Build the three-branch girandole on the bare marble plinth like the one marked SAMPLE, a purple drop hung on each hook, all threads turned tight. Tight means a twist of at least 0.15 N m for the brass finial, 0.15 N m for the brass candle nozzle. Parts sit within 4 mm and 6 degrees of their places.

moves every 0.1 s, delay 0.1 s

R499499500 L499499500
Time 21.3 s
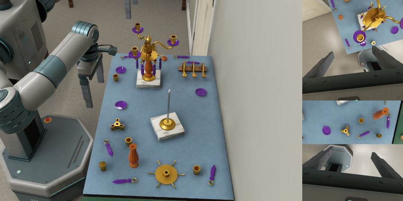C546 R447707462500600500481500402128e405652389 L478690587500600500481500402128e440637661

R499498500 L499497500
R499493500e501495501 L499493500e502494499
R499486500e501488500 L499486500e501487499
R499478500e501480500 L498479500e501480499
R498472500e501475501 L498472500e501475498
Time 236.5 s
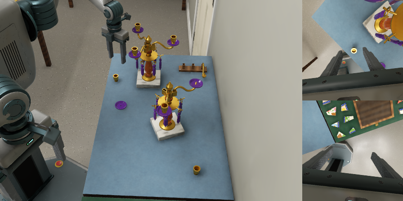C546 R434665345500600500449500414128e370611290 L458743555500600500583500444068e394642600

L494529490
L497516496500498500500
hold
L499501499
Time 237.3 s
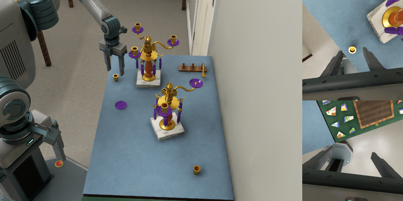C546 R434665345500600500449500414128e370610290 L456755551500600500587500450068e399648600

L499532501e510518498
L499528501500501500500
L499517500
hold
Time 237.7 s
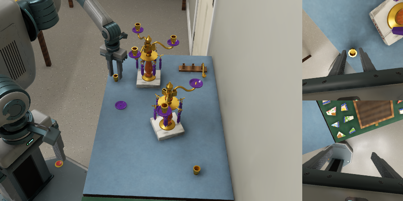C546 R434665345500600500449500414128e370610290 L455764551500600500587500450042e401653600

hold
hold
L499499500500500500479
hold
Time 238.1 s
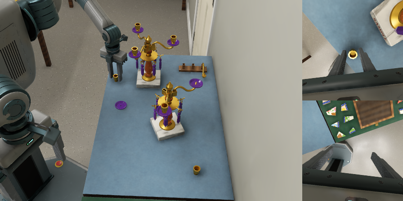C546 R434665345500600500449500414128e370610290 L455766551500600500586500450042e402653599

hold
hold
L499498500500500499492
L500489501
L501477503
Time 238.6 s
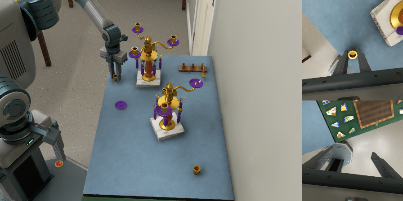C546 R434665345500600500449500414128e370610290 L455766551500600500586500450027e402653599

L505461510e488479502
L510448517e485472502
L516437523e484470501
L521430525500500500500e485469501
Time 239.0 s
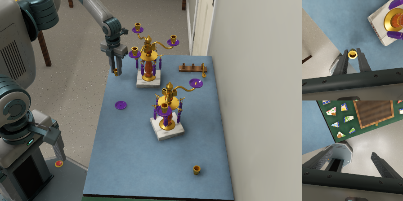C546 R434665345500600500449500414128e370611290 L457756554500600500586500450027e398648600

L524426524e490473500
L526424519e496477501
Re499499500 L528423510500499500500e507481501
Re499500500 L529423499500497500500e518485501
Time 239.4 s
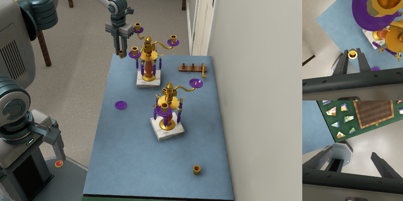C546 R434665345500600500449500414128e370610290 L465733561500600500586500450027e394638600

Re499500500 L530426484500495501500e532489502
L530431470500494501500e546492500
L531438456500493501500e558493499
L530446446500493501500e570497495
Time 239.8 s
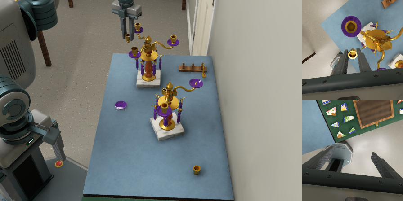C546 R434665345500600500449500414128e370610290 L475708558500600500589500454027e402634601

L531453438500492501500e579501491
L532459434500492501500
L537467434500491501500
L542474436499491501500
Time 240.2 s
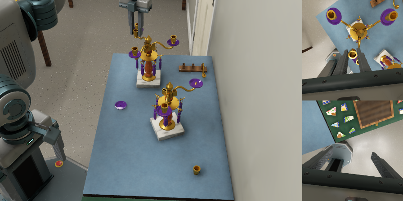C546 R434665345500600500449500414128e370610290 L485692540498600500592502462027e426633598

L552484443499491501500
L559494448499491501500
L564502452499491501500
L565506451500491500500
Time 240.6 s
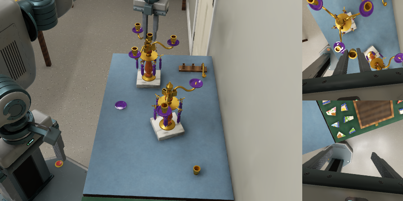C546 R434665345500600500449500414128e370610290 L502686520496600500596503471027e454634588

Re501501500 L564507449500492500500e567509449
L562507446500492500500e563508445
L560507444500492500500e559506442
L557509444500492499500
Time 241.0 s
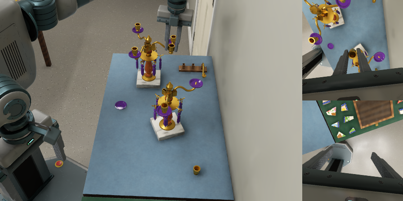C546 R434665345500600500449500414128e370610290 L523688504494600499598505481027e477637571

L552512447500493499500
L545516453500495499500
L531521467500496499500
L519523480
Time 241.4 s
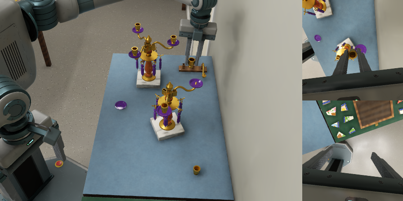C546 R434665344500600500449500414128e370610290 L541692485493600498599506489027e493640552

L508517492
hold
hold
hold
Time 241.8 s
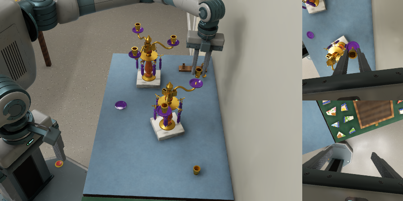C546 R434665345500600500449500414128e370610290 L546699480494600498599506491027e496642547

hold
L498504500500499500500
L497510500
L497513500
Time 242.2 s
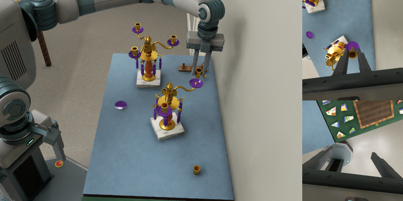C546 R434665344500600500449500414128e370610290 L546699480494600498599505491027e496642547

L498514500
L498512500
L498511500
L498509500
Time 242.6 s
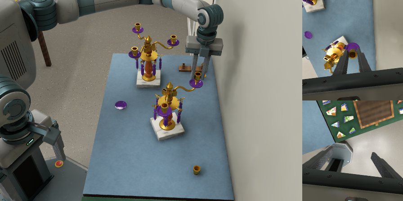C546 R434665345500600500449500414128e370610290 L546704480494600498600506492027e496644547

L498508500
L498505500
hold
hold
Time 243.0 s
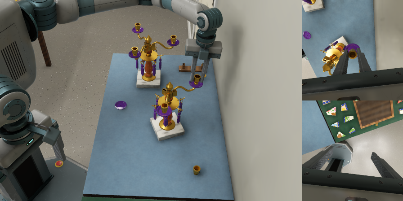C546 R434665345500600500449500414128e370610290 L545707481494600498600506492027e495645548

hold
L499499499499523499500e502498497
L499499500498546499500
L499499500497564498500
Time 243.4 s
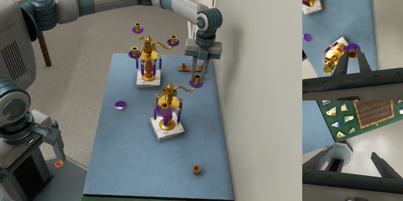C546 R434665345500600500449500414128e370610290 L545707480494600498598505480027e495645548

L499499500496570498500
L499499500496572499500e502499497
L499498500496573499500
L498498500496573499500
